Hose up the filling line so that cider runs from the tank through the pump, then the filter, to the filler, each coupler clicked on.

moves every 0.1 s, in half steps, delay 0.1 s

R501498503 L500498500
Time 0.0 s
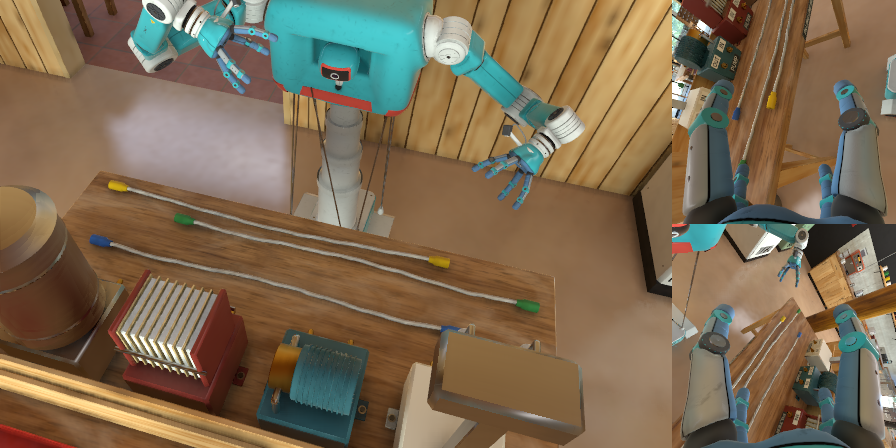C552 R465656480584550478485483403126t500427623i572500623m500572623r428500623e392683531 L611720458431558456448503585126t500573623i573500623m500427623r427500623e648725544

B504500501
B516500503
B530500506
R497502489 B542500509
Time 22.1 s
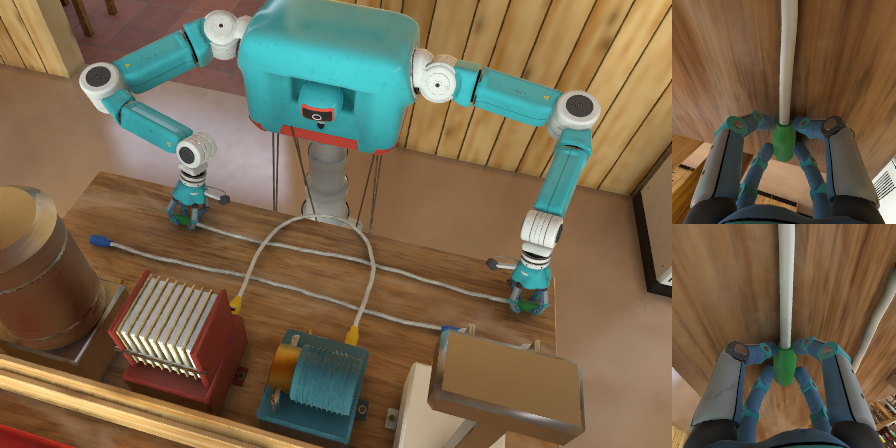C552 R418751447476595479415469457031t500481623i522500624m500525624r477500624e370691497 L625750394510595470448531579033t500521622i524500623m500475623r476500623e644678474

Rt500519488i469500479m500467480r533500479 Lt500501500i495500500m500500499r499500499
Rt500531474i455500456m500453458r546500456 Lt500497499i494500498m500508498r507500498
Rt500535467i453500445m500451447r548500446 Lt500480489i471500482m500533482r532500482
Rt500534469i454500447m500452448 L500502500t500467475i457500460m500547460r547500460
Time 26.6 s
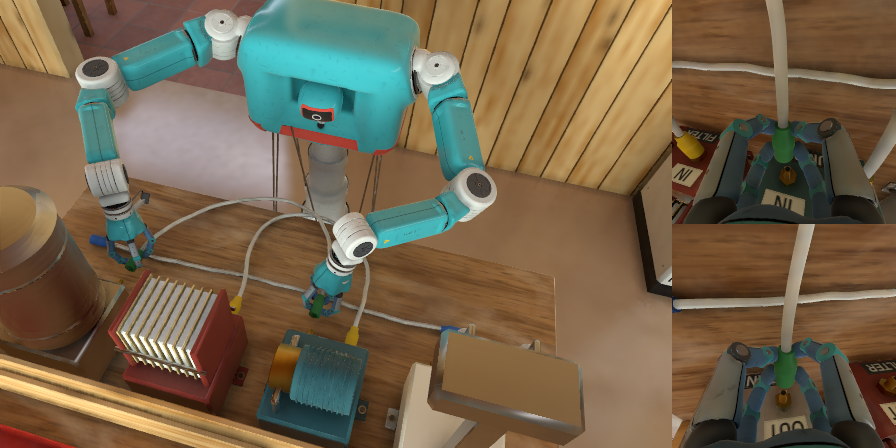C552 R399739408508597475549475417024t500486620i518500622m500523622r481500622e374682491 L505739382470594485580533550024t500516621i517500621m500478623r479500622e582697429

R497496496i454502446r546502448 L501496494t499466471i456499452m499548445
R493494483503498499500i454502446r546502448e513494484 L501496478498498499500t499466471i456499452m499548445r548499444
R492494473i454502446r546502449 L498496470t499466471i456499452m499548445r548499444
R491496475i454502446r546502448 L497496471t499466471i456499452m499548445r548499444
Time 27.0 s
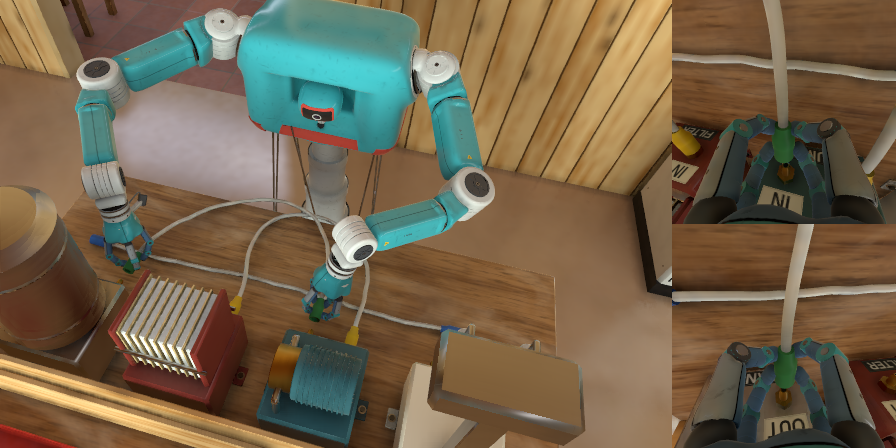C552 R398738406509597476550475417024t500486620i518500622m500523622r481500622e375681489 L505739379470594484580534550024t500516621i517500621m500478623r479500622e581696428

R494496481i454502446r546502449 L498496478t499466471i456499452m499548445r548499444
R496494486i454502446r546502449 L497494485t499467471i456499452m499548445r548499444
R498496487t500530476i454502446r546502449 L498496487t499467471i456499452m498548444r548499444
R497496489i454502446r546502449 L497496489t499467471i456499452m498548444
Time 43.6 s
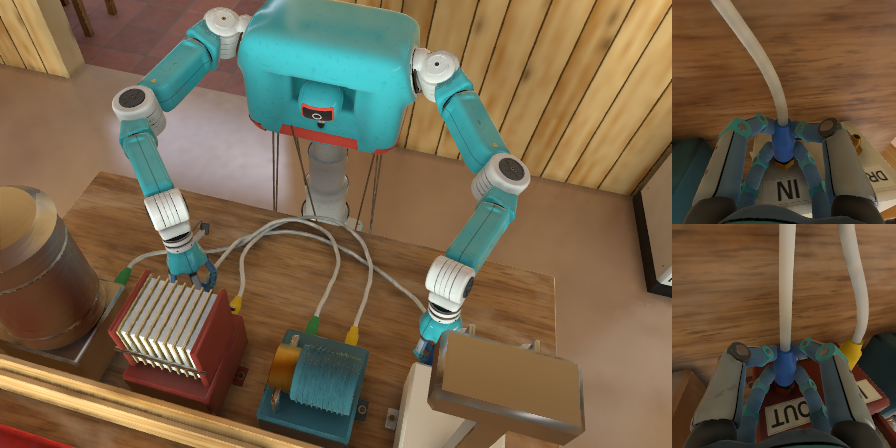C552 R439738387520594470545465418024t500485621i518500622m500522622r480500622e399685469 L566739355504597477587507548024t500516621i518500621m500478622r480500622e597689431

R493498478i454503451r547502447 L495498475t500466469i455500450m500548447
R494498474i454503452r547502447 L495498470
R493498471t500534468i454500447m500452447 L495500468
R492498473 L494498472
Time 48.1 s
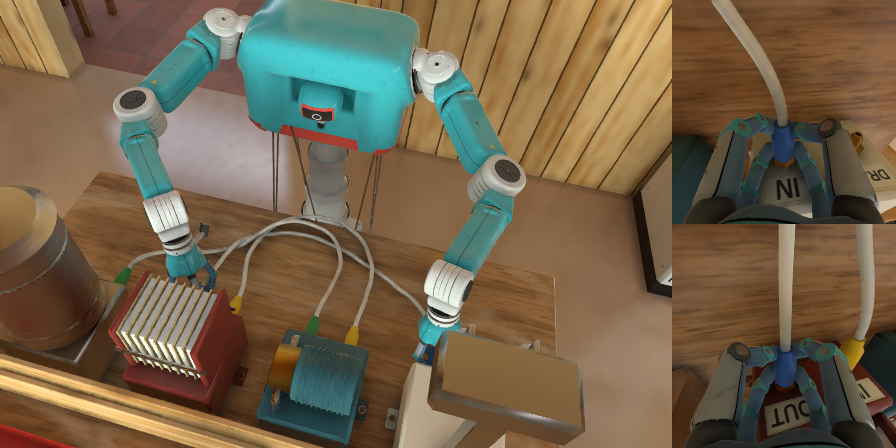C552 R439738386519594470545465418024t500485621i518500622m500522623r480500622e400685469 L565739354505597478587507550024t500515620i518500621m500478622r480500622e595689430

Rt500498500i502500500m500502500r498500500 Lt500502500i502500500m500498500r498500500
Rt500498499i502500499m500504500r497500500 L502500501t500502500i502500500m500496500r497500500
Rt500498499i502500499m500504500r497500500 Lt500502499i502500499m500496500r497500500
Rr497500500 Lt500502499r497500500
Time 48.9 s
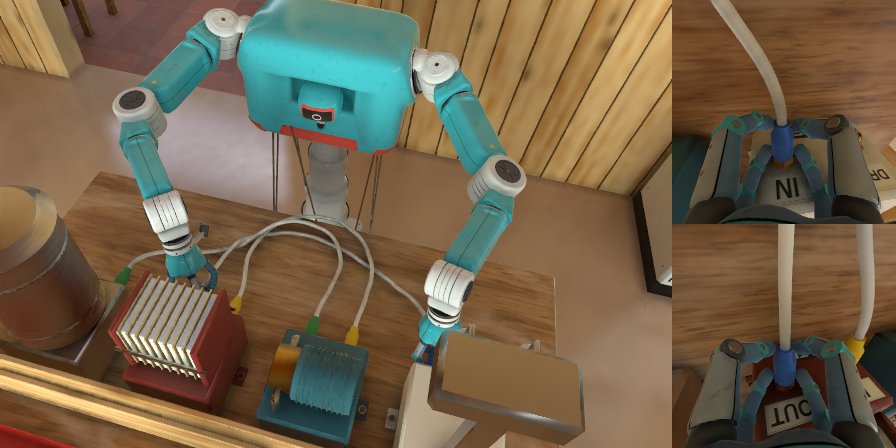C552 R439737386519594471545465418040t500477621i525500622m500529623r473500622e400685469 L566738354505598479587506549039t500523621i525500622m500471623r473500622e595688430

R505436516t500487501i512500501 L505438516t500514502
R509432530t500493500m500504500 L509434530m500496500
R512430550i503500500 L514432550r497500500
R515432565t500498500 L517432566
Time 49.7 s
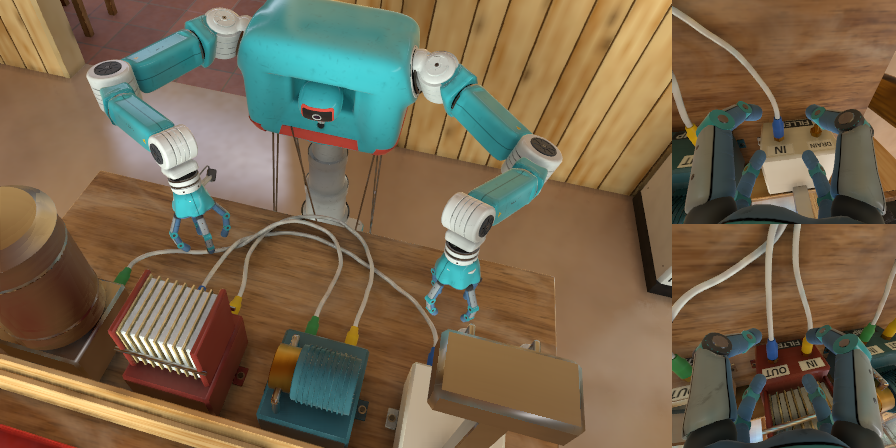C552 R443713404519593470545464418067t500460623i540500623m500540623r460500623e388673476 L570713371505598479587506549066t500540623i539500623m500460623r460500623e612679436

R507484522 L505484521
L502494505
hold
hold
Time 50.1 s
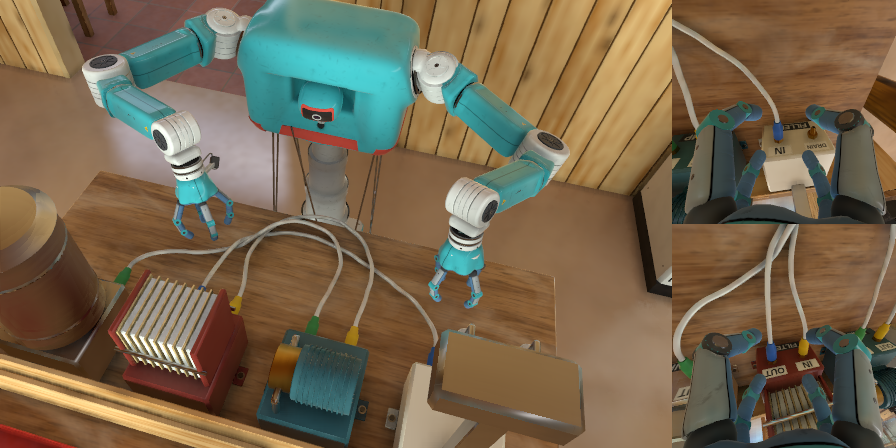C552 R444709410519593470545464418067t500460623i540500623m500540623r460500623e385671478 L572710377505598480587505549066t500540623i539500623m500460623r460500623e616677439

hold
hold
hold
hold
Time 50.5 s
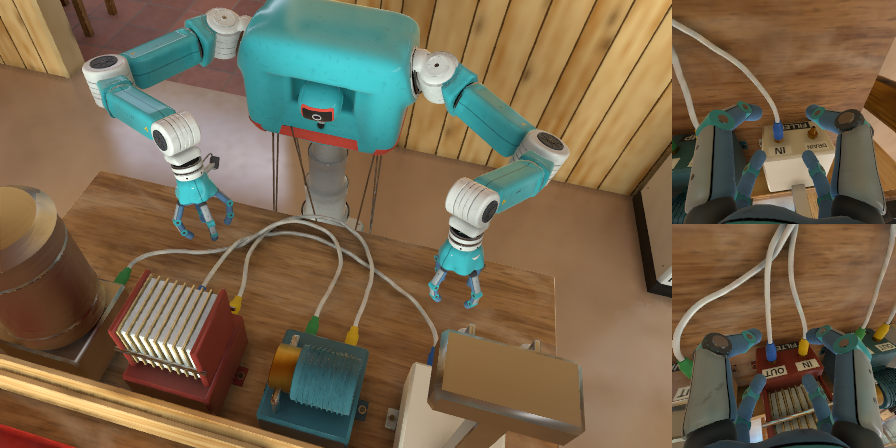C552 R445709410520593470545464418067t500460623i540500623m500540623r460500623e385671478 L572710377505598480587505549066t500540623i539500623m500460623r460500623e615677439

hold
hold
hold
hold
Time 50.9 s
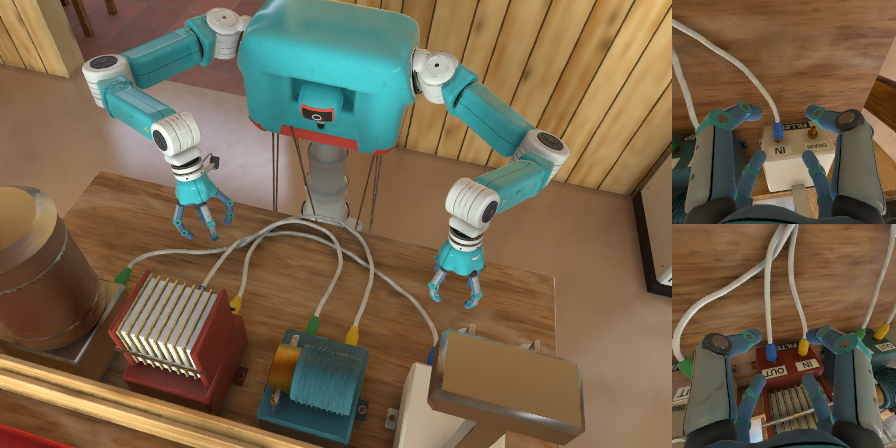C552 R445709410520593470545464418067t500460623i540500623m500540623r460500623e385671478 L572710377505598480587505549066t500540623i539500623m500460623r460500623e615677439

done
